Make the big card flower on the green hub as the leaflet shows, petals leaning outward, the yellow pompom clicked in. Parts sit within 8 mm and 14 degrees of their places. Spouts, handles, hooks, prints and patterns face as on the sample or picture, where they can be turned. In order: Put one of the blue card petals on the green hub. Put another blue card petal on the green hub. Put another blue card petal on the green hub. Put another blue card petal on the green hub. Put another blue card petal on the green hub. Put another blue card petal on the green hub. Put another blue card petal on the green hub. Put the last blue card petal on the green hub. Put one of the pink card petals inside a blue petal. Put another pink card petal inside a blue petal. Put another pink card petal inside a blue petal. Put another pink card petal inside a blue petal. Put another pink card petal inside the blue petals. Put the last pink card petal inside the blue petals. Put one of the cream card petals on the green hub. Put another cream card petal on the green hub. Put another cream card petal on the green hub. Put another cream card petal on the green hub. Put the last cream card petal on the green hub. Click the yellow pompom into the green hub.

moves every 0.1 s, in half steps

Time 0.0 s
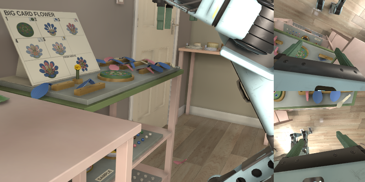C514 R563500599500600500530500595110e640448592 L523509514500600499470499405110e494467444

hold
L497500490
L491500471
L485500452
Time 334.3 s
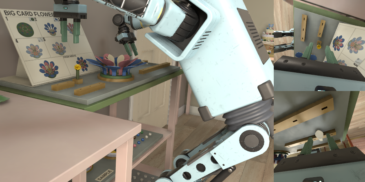C514 R497553672541585468560501580046e546496663 L441525516500600499411501546042e458476442

R511524487
R515526487502500500500
R513524489
R511522491
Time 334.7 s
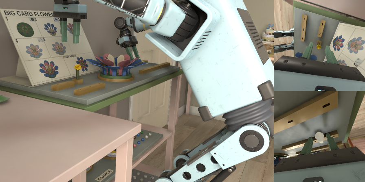C514 R499558669541586470560500580046e550498665 L441525516500600499411501546042e458476442

R509520495
R506514497
R504510496
hold
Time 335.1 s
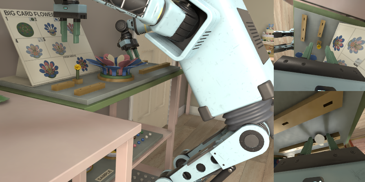C514 R501561668541586470560500580046e552499666 L441525516500600499411501546042e458476442

hold
R500500500500500500497
hold
R500500500500500500497
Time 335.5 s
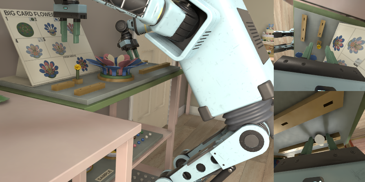C514 R501561668541586470560500580043e552500666 L441525516500600499411501546042e458476442

hold
R500500500500500500497
hold
R500500500500500500497
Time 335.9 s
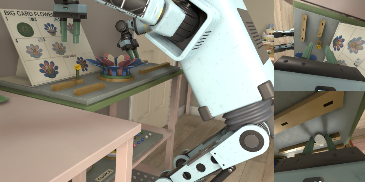C514 R501561668541586470560500580038e552500666 L441525516500600499411501546042e458476442

hold
R500500500500500500497
hold
R500500500500500500497
hold
R500498500500500500497
R500494500500500500497
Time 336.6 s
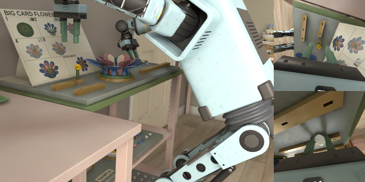C514 R501561668541586470560499580033e552499666 L441525516500600499411501546042e458476442

R500486500500500500497
R500478500500500500497
R500472500500500500497e502482500
R500470500500500500497e500480500
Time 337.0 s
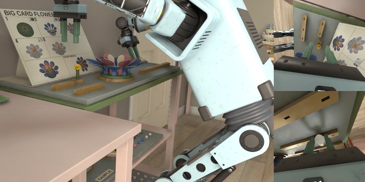C514 R501556668541586470560500580033e552497666 L441525516500600499411501546042e458476442

R500470500500500500497
R500474500500500500497
R500480500500500500497
R500490500500500500497
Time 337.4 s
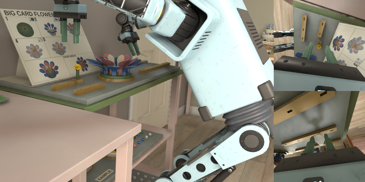C514 R501551668541586470560500580033e553494666 L441525516500600499411501546042e458476442

R500496500500500500497
R500500500500500500497
R500500500500502500497
R500500500500502500497
R500500500500500500497
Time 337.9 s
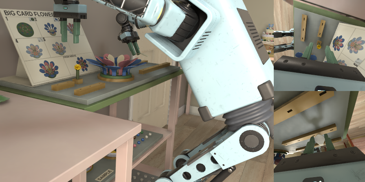C514 R501551668541586469561500580033e553494667 L441525516500600499411501546042e458476442

R500500500500500500497
hold
R500500500500498500497
R499494494496494502497
R497486488491490505500
R496478479489484509500
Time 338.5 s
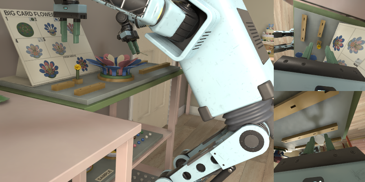C514 R501549666540586468556504583033e553494667 L441526516501600499411501546042e458476442

R495472471487480511500
R494468459483478512500
R491466451480476514500
R490466443480474516500e508484501
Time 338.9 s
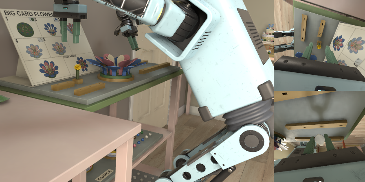C514 R499542657538586464539520590033e555493667 L441525516501600499411501546042e458476442

R490466439480472518500
R488468436480472518500
R489472435480474518500
R489472433482474518500
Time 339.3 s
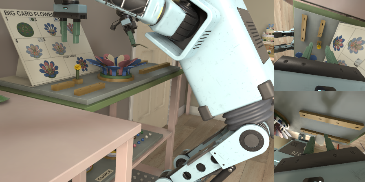C514 R496535642534585460516537592033e555490667 L441526516501600499411501546042e458476442

R489472433482474518500
R489474433482474518500
R489476433482472518500e488496497
R489478433482472520500e487496493
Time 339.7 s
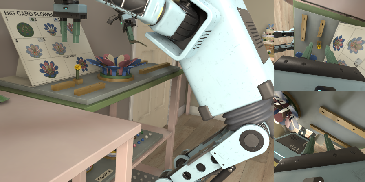C514 R494530629531584456494548588033e553490666 L441525516500600499411501546042e458476442

R489478433482474520500e487498493
R489480435484476520500
R487480434484474520500
R489482435484474520500
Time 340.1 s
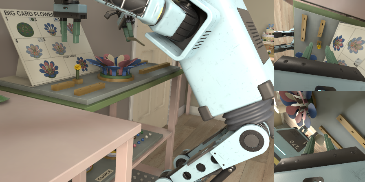C514 R491525613527583451465556575033e550490664 L441525516500600499411501546042e459476442

R489484435484474520500
R488484436484474522500e477502488
R488486436484474522500e479502488
R488486436486476523500e475504485
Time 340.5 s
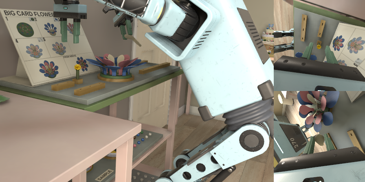C514 R489522600524581447445556561033e545491662 L441525516500600499411501546042e458476442

R488488436486476523500e475510485
R488490436485476525500e477506486
R490492437485476525500
R490490437485476525500
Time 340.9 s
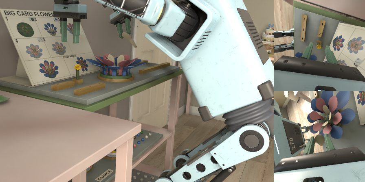C514 R486520584519579442423549541033e539493659 L441525516500600499411501546042e458476442

R490494437485474525500
R488496438487474525500
R488498440487476525500
R490502441487478525500e476512479
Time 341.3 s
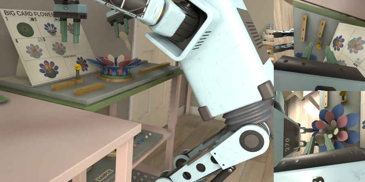C514 R484519571516577438409536520033e533497654 L441525516500600499411501546042e458476442

R490506443487478527500e480512482
R491510447487476527500
R491514451489476527500
R492518457489478525500
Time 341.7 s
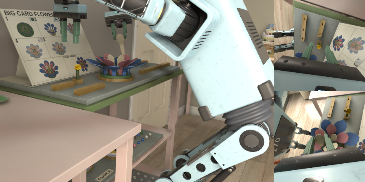C514 R482521561513574435402520503033e528500649 L441526516501600499411501546042e458476442

R493522465489480525500
R494524477490482523500
R497528486492484519500 L500500500
R499534492494488516500
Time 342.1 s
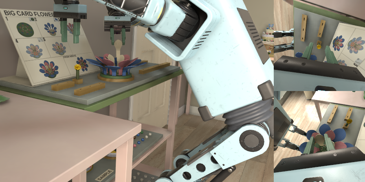C514 R481527555511572431401503488033e526507647 L441525516500600499411501546042e458476442

R498540496497494510500e506522503
R500540500500498504500
R500538500
R500530500500500500500
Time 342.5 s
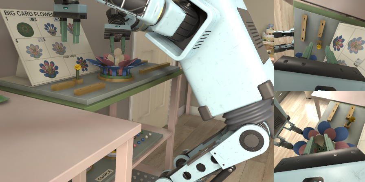C514 R481535554510571430401498484033e527512647 L441526516500600499411501546042e458476441

R500522500500500500497
R500514502500500500497
R500506502500500500497
R500502500500500500497
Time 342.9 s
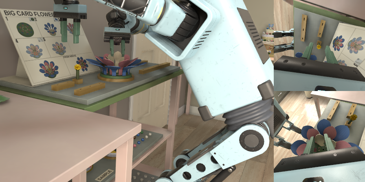C514 R480539555510571430401498484033e528514648 L441526516500600499411501546042e458476441

R500500500500500500497
R500500500500500500497
R500500500500500500497
R500500500500500500497
R500500500500500500497
R500500500500500500497
R500500500500500500497
R500500500500500500497
R500502500500500500497
R500506498500500500497
R500508498
R500506498
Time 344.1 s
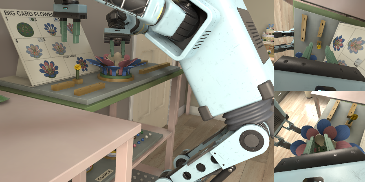C514 R480540554510571430401498484033e528515647 L441526516500600499411501546042e458476441

R500506500
R500508500
R500510500
R500512498504500500500
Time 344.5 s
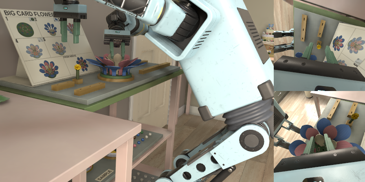C514 R480541554510571430401498484033e528516647 L441526516500600499411501546042e458476441

R500512498
R500512498504500500497
R500514498504500500497
R500514500502500500497
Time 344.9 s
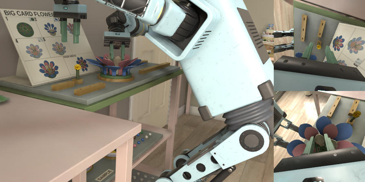C514 R480543554509573432401498484033e527516647 L441526516500600499411501546042e458476441

R500510500500500500497
R500506500500500500497
hold
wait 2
R500502502
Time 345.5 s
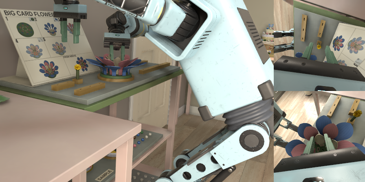C514 R480545554509573432401498484033e528517647 L441526516500600499411501546042e458476441

R500502502502500500497
hold
R500502500
Re500492502
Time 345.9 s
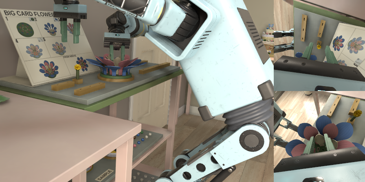C514 R480545554509573433401498484033e528517647 L441526516500600499411501546042e458476441

R500502500500500500497
hold
R500502500500500500505
hold
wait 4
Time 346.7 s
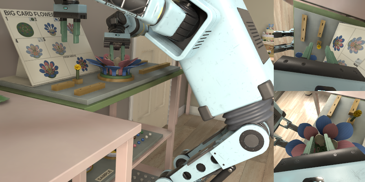C514 R480545554509573432401497484037e528516647 L441526516500600499411501546042e458476441

R500502500
hold
R500498500
R500488504
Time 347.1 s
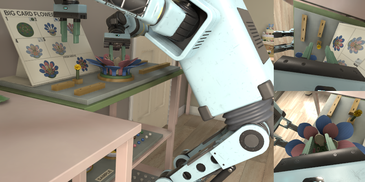C514 R480545554509573432401498484038e528516647 L441526516500600499411501546042e458476441

R499474508
R499462512504502498500
R498456522508502497497
R495460548515504495500
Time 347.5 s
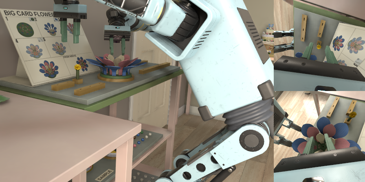C514 R480536558509576436401500485035e527511648 L441526516500600499411501546042e458476441

R494468576521508492497e514446522
R494480596525510492500
R495490608525510492496
R495498612523510492500
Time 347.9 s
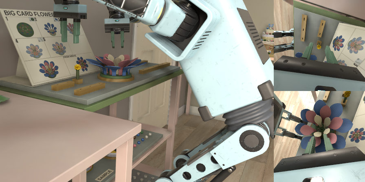C514 R479532580509586449400507494028e532502654 L441525516500600499411501546042e458476441

R493502612521508494500
R493506610521508494500e530478523
R493510612523510494500e530474521
R495510612522510496500
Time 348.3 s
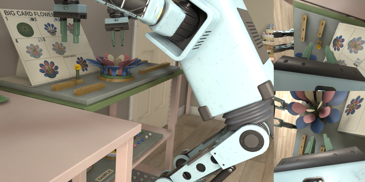C514 R478533601510591461401512501028e539497659 L441525516500600499411501546042e459476441

R495512610521508496500
R493514610521508496500
R493514610522510496500
R495516610522510496500e517490510
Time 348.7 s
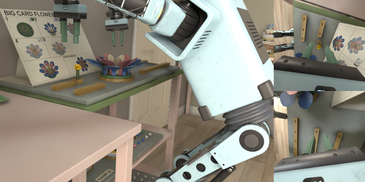C514 R477536625511596475401514510028e544496662 L441526516501600499411501546042e458476441

R495518610522510498500e511490507
R493516610520510498500e512494505
R493516610520510498500e508494503
R495522610520510498500e500496500
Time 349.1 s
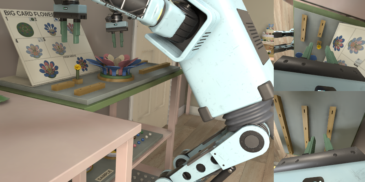C514 R476540653512599490403513521028e546494663 L441526516501600499411501546042e458477442

R493518608522510500500
R493522606522510500500
R493528604520508500500
R492522596518508502500
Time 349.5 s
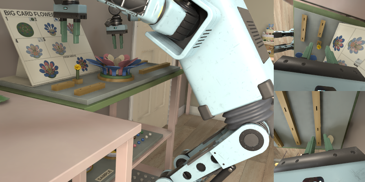C514 R475544673512599503405511529028e545495662 L441526516501600499411501546042e459475441

R493522586518508502500
R494520574518508502500
R495520566516506502500
R495520554514506501500
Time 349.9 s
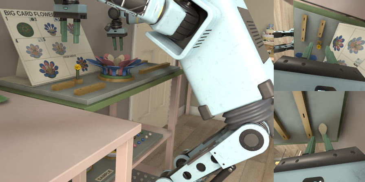C514 R474549692512598515407506536028e541496660 L441526516500600499411501546042e459475441

R495520546514506501500
R497514532512504501500
R496510520510504501500
R499506510
